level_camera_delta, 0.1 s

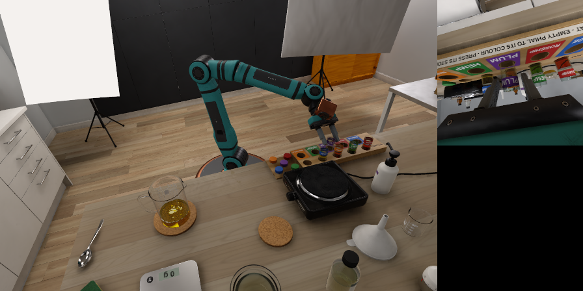R 413 632 827, 18 61 -77, 97 0 23, 46. Base. Camera 1603, -7 59 81, 99 12 0

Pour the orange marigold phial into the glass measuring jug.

R501468492500500500500 B500500500
